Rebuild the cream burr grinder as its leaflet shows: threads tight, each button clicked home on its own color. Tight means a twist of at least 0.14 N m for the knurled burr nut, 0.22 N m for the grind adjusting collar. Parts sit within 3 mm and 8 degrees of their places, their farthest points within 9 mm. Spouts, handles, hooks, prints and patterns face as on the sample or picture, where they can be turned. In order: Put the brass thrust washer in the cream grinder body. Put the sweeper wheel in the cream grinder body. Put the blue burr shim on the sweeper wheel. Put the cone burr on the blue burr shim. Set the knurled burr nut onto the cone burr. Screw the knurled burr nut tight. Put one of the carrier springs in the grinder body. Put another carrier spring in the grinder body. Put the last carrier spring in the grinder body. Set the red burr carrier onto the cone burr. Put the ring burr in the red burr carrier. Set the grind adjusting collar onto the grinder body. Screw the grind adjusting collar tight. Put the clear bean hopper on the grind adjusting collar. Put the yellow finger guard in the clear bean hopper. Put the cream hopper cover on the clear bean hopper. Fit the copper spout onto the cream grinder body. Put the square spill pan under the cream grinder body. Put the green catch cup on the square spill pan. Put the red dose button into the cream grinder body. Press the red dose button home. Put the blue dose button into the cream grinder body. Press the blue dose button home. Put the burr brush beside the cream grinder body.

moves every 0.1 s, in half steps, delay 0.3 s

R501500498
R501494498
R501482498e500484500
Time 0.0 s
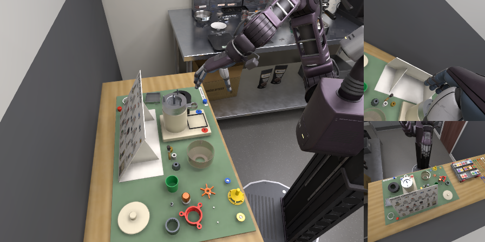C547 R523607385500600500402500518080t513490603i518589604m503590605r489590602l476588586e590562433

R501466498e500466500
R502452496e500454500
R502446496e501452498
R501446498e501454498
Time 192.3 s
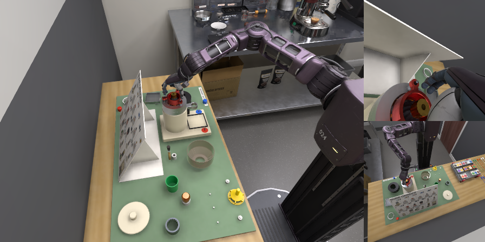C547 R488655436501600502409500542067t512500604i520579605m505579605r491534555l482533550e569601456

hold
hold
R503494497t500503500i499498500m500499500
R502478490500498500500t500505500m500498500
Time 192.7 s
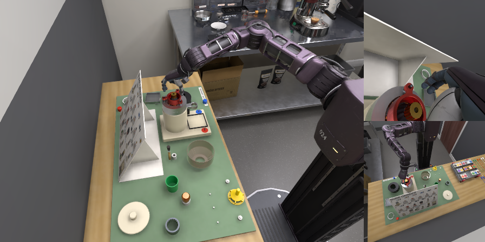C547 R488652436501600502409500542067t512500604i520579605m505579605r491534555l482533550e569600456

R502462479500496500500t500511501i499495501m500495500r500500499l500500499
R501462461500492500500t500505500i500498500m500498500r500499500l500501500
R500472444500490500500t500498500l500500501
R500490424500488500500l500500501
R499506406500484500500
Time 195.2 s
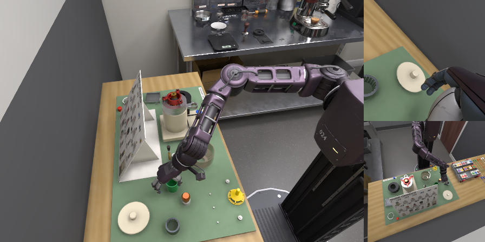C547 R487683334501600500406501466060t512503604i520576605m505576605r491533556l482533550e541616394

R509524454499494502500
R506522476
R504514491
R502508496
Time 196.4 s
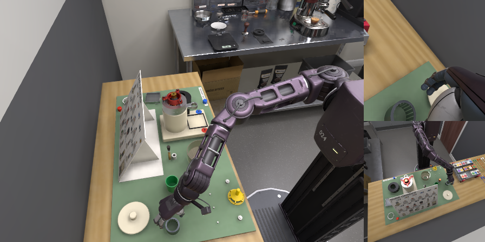C547 R489696316500600500410500457060t512503604i520576605m505576605r491533556l482533550e544627379

R503530499
R503516499
hold
R502500501500500500500
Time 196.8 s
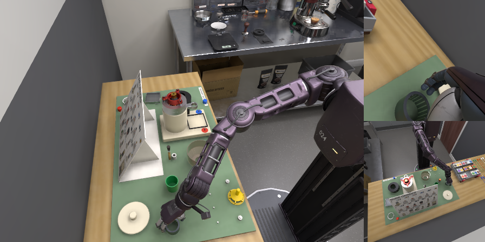C547 R489705316500600500410500457060t512503604i520576605m505576605r491533556l482533550e546634376

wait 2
Rt500505500i500495500m500495500
hold
Rt500505500i500495500m500495500
Rt500505500i500495500m500495500
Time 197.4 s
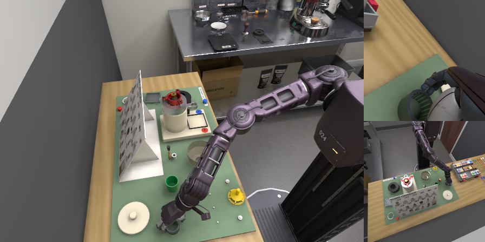C547 R489706316500600500410500457060t512503604i520576605m505576605r491533556l482533550e547635376

Rt500505500i500495500m500495500
Ri500499500m500499500
Rt500504500i500498500m500498500
Rt501512499i500494500m500494499r500501498l500500498
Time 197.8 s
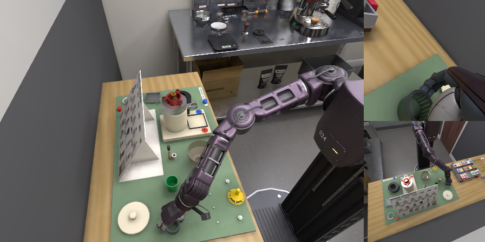C547 R489706316500600500410500457048t513509604i520569605m505570605r491533556l482533550e547635376

Rt501520497i499490499m500490498r500500497l501500498
Rt502521496i499489498m500489497
Rt501522496i499488498m500488497r500500498l501501498
Rr500500498l501500498
Rr500500498
Rt502522496r500500498l500500498
hold
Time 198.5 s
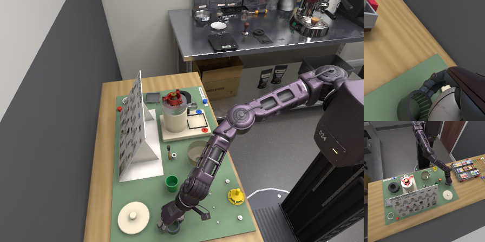C547 R489706316500600500410500457044t513511604i520568605m505568605r491534552l482533548e547635376

R503496499r500500498l500500498
R503486499
R500476504
R498464521r500501498l500501499
R496454540500498500500
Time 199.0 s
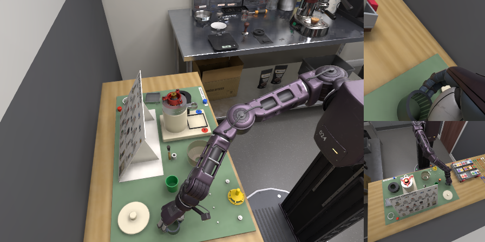C547 R489706316500600500410500457044t512511605i520568605m505568605r492533549l482533545e546634376

R493444562500496500500
R493438577e480444587
R492434590500494500500e487440597
R495434593501494498500i498489499r500501499l500501499e495444598
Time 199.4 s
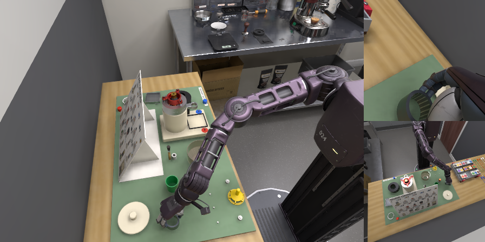C547 R488697323500600500410500456044t513511605i521568605m505568605r492534548l482534544e543628386

R496438596501494498500e502454597
R500438598501494498500
R500438598500492500500
R500440598500492500500e524462591
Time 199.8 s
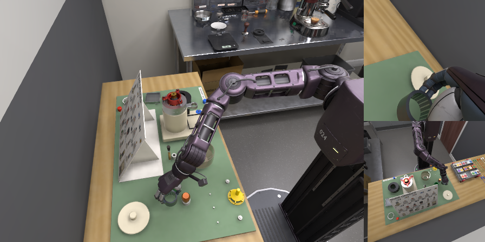C547 R487686339500600500412500453044t513511605i520568605m505568605r492535547l482535543e542617406

R501442600501492498500e530462587
R501444598501492498500e535470582
R503444601501492498500e538478579
R503444601500492500500e543482577
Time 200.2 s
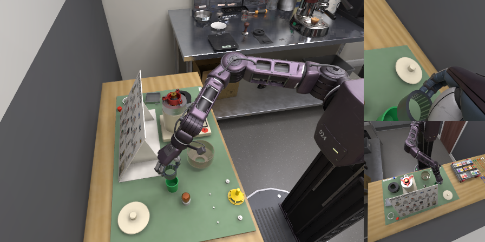C547 R486673362500600500414500448044t513511605i520568605m505568605r492535547l482535543e546609425

R504446602500492500500e544488571
R504446602501492498500e544494565
R503446601501494498500e542494555
R503446601501494498500e539494547
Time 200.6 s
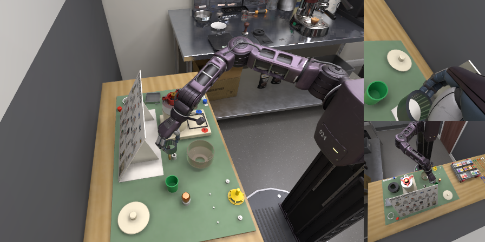C547 R487664380500600500417500444044t513511605i520568605m505568605r492535547l482535543e554605440

R504448602500492500500e537496542
R506448603500492500500
R505452605500494500500
R504454602501494498500
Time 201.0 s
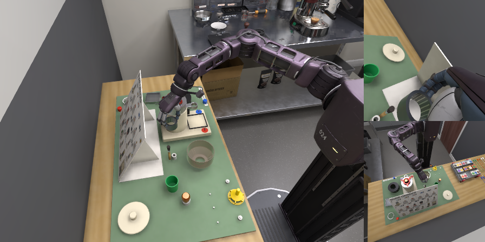C547 R487653401501600500420501440044t513511605i520568605m505568605r492535547l482535543e563604450

R504460597
R504468587502496501500
R504482571502496501500
R503496554
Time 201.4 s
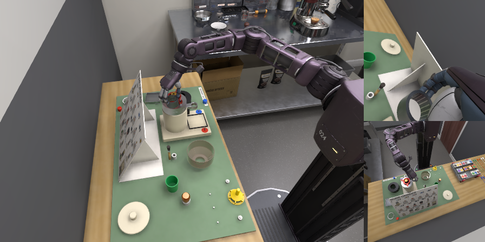C547 R488644422502600499423501437044t513511605i520568605m505568605r492535547l482535543e568605455

R503512529
R502522510
R503518499
R501510498e500498500
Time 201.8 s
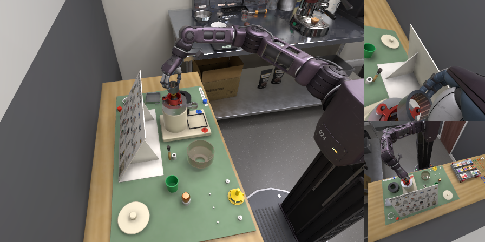C547 R488642436501600500424501435044t513511605i520568605m505568605r492535547l482535543e569606457

hold
hold
hold
R503496497
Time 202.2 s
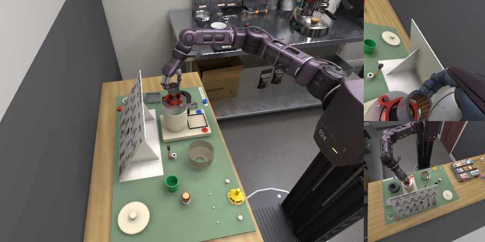C547 R488645437502600500424501435044t513511605i520568605m505568605r492535547l482535543e569606457

hold
R503500497
R503504497
R505508498
R505510498
R503510499
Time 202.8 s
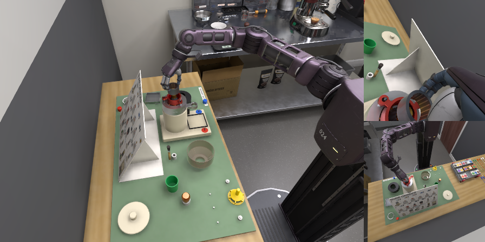C547 R488646437502600500424501435044t513511605i520568605m505568605r492535547l482535543e569606457

R503510499
R503510497
R503510497
R502508496
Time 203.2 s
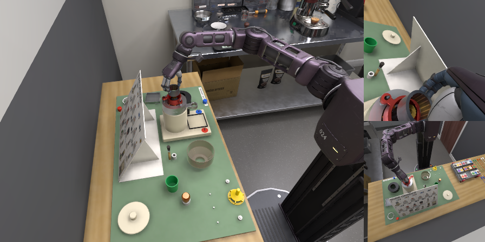C547 R488648437501600500424501435044t513511605i520568605m505568605r492535547l482535543e570607457

R501508498
R503510499
R503510497
R503510497
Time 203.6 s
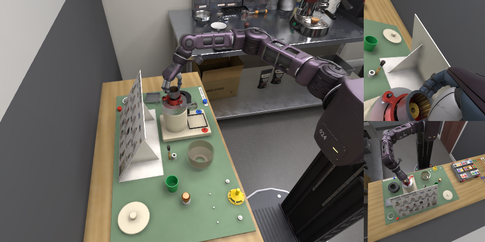C547 R488651437501600500424501435044t513511605i520568605m505568605r492535547l482535543e570608457

R503508497
R503508499
R503510499
R503510499
